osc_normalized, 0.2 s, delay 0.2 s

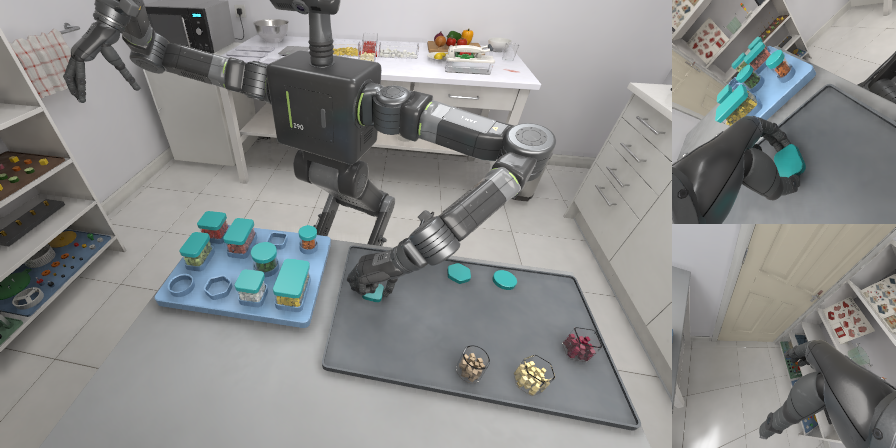R 412 -337 370, 0 0 -100, 94 -34 0, 96, tips 15 -12 123, 21 106 124, 4 106 125, -13 107 122, -28 104 102. L 360 350 23, 0 0 -100, -25 97 0, 43, tips 15 -16 125, 24 -74 126, 7 -75 125, -10 -40 66, -22 -39 59. Base. Camera 832 528 644, -66 -39 -65, -51 86 0

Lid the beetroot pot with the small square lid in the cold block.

[0.000, 0.000, 0.000, 0.000, 0.000, 0.000, -1.00, 0.000, 0.000, 0.000, 0.000, 0.000, 0.000, 0.000, 0.000, 0.000, 0.000, 0.000, 0.000, 0.000, 0.000, 0.000, 0.000, 0.001, 0.036, 0.000, 0.000, 0.000, 0.48, 0.000, 0.000, 0.000, 0.000, 0.014, -0.001, 0.003, 0.008, -0.002, 0.000, 0.000, -0.015, 0.003, -0.006, -0.008, 0.000, 0.000, 0.000]
